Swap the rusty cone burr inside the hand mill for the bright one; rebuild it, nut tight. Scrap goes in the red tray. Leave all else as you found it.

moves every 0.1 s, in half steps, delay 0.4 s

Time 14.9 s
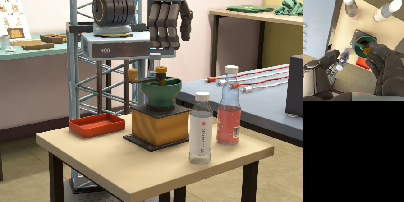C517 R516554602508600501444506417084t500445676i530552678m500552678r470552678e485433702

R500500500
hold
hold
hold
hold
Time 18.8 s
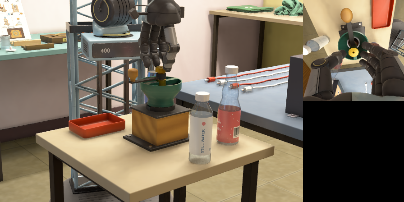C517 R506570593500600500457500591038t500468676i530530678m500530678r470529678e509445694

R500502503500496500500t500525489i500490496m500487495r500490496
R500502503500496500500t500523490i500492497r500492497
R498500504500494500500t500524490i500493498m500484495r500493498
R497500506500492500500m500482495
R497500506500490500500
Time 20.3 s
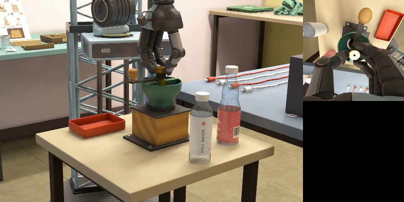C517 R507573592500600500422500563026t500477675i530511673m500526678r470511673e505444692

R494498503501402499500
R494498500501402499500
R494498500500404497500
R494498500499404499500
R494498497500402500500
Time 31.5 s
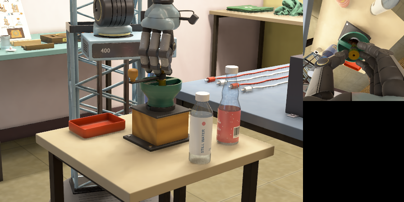C517 R506573593500600500466500406027t500475676i530518676m500525678r470518676e486440688

R497496497500404500500
R497496497499404499500
R499496499500406500500i500499500
R499496499500406500500
R500496497500404500500t500510497m500489497
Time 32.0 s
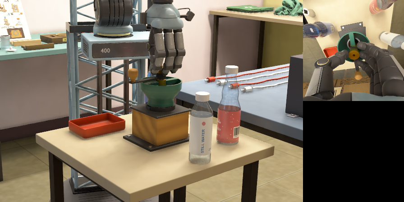C517 R506573593500600500549500413027t500475676i530518676m500526678r470518676e479440685

R501496499500406500500
R500496500500406500500
R500496500500406500500
R500496500500406500500
R500498500500406500500
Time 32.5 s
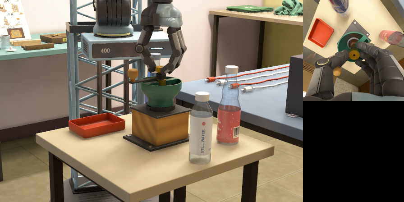C517 R505573593500600500598500481027t500476675i530518676m500526678r470518676e471440683

R500496500500406500500
R499496501500406500500
R500496503500406500500
R500496503500410500500
R499498501500424500500
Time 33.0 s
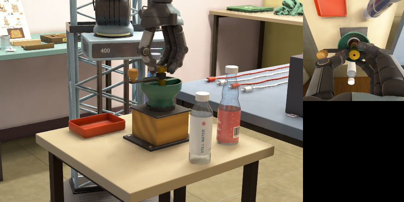C517 R505573593500600500579500561027t500476676i530518676m500527679r470518676e464441681

R497496503500444500500
R497496503500472500500m500487496r500499500
R497498503500492500500
hold
hold
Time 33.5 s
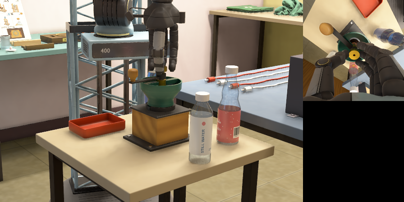C517 R506573593500600500510500599027t500476676i530517676m500526679r470518676e456443678

R499500501500500500500
hold
R499498501
hold
R500500500500500500500
hold
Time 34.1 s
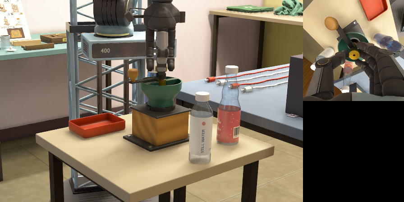C517 R506573593500600500497500600027t500476676i530517676m500526679r470517676e455444678

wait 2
R497498503500506500500t500509497i500499500m500489497
R497496503500514500500t500504499m500495499
R497496503500530500500t500499500i500501500m500501500
R498498504500548500500r500501500
R500498503500572500500t500499500i500502500m500501500r500502500
R501498501500588500500i500502500m500501500
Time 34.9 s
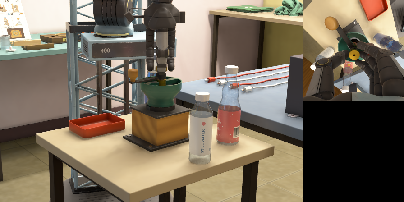C517 R506573593500600500498500600027t500476676i530517676m500526679r470517676e455444678

R500500500500596500500t500499500i500503500m500503500r500503500
R500500500500596500500t500494500i500508501m500506500r500508501
R500500500500596500500t500492499i500510501m500505499r500510501
R501498501500594500500t500494499i500509501m500502499r500509501
R501500501500592500500i500506501m500499499r500506501
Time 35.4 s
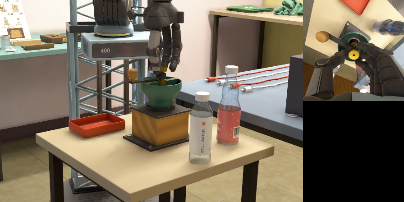C517 R506572593500600500547500588031t500474676i530519676m500528679r470518676e460442680

R500500500503592500500t500499500r500504501
R500500500503592500500
R500500500500592500500
R501500501499592501500
R500500500500592500500
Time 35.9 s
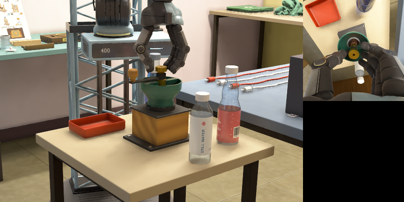C517 R506572593500600500598500521042t500467675i530529677m500532678r470528677e468440683

R500500500500592500500
R499500501500592500500
R501500501500592500500
R500500500500592500500
R499500499500592500500
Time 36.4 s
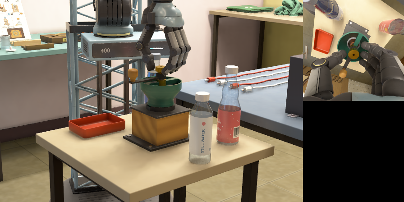C517 R506572593500600500581500441042t500467676i530530678m500531678r470530678e475440685

R500498500500592500500
R501500501500592500500
R500500500501592501500
R500500500501592501500
R500500500500592500500
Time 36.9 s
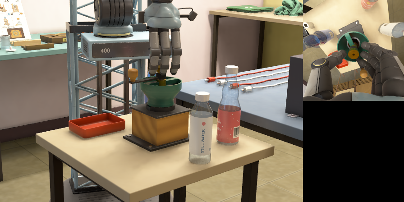C517 R506572593500600500510500401042t500467676i530530678m500531678r470530678e481440687

R500500500500592500500
R500500500500592500500
R500500500500592500500
R501500501499592501500
R500500500500592503500
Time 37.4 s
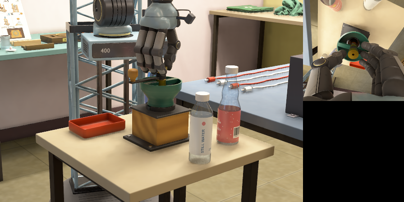C517 R506572593500600500433500426042t500467676i530530678m500531678r470530678e488440688

R500500500501594501500
R500500500500594500500
R500500500500596500500
R501502501500596500500
R500502500500592500500
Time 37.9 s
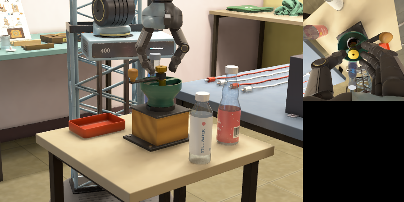C517 R506572593500600500400500501041t500467676i530530678m500531678r470530678e496441690

R500500500501576501500
R500498500501554501500
R500500500499528501500
R499500501
R499498501500500500500
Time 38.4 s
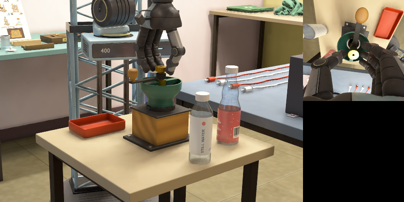C517 R506572593501600500436501577041t500467676i530530678m500531678r470530678e505443692

hold
hold
R500500500500498500500t500502500i500498500m500498500r500498500
R499500499500496500500t500505500i500495500m500494500r500494500
R499500499500494500500t500509500i500491500m500491500r500491500
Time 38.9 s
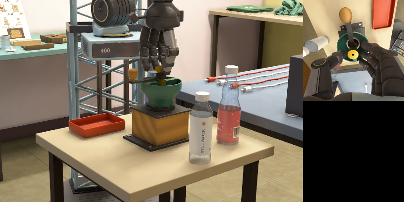C517 R506572593500600500457500590041t500467676i530530678m500531678r470531678e508444693

R499500501500492500500t500511500i500490500m500489500r500490500
R500500500500486500500t500502500i500499500m500499500r500499500
R500500500500478500500t500505498i500500499m500499499r500500499
R499500501500460500500t500509497i500500499m500496498r500499499
R499500501500440500500t500510496i500497499m500494498r500497498
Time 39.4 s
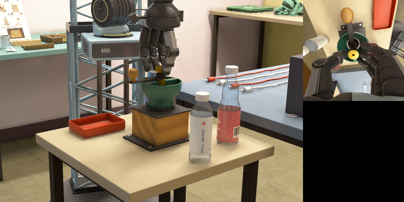C517 R506572593500600500455500589033t500470676i530526678m500527678r470526678e507444692

R499500501500422500500t500511496i500496499m500493498r500495499
R499498501500410500500i500496499
R497498503500406500500t500510497m500492498
R497498503501406499500
R497498503501406499500
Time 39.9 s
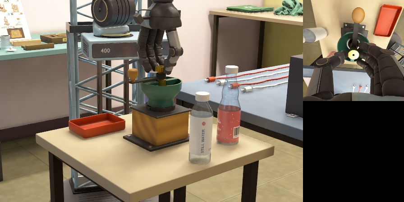C517 R506572593500600500431500572029t500474676i530522677m500525678r470521677e504443692

R496498501500404497500
R496498501499404499500
R496498501500406500500m500491498r500499500
R496498501500406500500i500499500
R497498500500404500500
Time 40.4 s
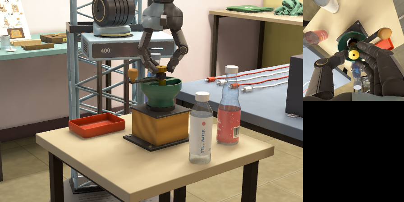C517 R506572593500600500400500498028t500474675i530518676m500526678r470518676e496441690

R497496500500404500500t500510497
R496498498501406499500
R496498498501406499500
R496496498500406500500
R496496498500406500500t500511497
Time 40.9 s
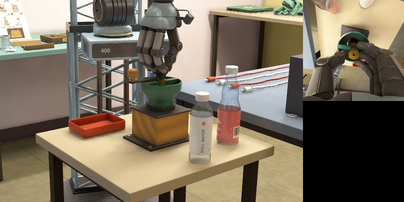C517 R506572593500600500437500423028t500474675i530518676m500526678r470517676e488440688

R496498498500404500500
R497496497501404499500i500499500m500490497r500499500
R497496497501406499500
R497498497500406500500
R499496499499406499500
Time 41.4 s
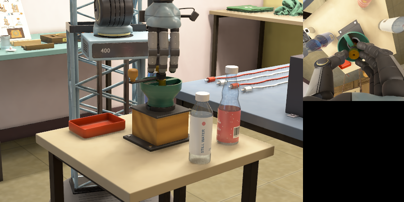C517 R506572593500600500517500401028t500475675i530517676m500526678r470517676e481440687

R499496499499404499500
R499496499500404500500
R499496499500406500500i500499500m500488497r500499500
R499496499500406500500
R499496499500406500500
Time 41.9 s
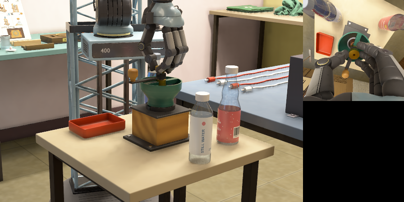C517 R506572593500600500585500448028t500475676i530517676m500526679r470516676e474440685

R500498500500406500500
R500498500500406500500m500486496
R500496500500406500500
R501496501500406500500
R500496503499406499500
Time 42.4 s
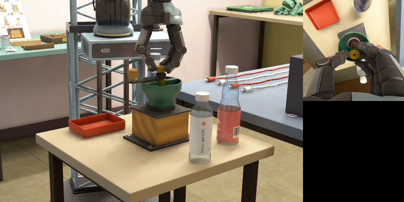C517 R505572593500600500595500531028t500476676i530516676m500527679r470515676e467440682

R499496501499412499500
R497494503499426501500
R497494503499444501500
R497492503500470500500
R500492503
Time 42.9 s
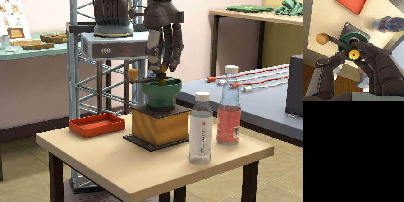C517 R506572593500600500538500592027t500476676i530516676m500527679r470515676e459442680

hold
hold
R503498503500506500500m500489497
R504500502500514500500t500504499m500495499
R506502500500530500500t500499500m500501500
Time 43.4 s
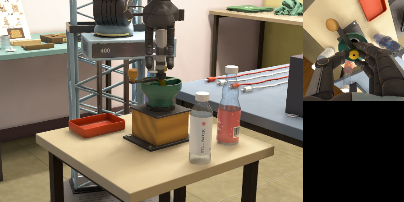C517 R505571593500600500497500600026t500476676i530516676m500525679r470515676e454443679

R507504502500548500500i500501500r500501500
R507504502500572500500t500499500
R503502500500590500500t500499500i500502500m500500499r500502500
R500500500500596500500t500498500i500503500m500502500r500503500
R499500501501596499500t500494500i500508501m500505500r500508501
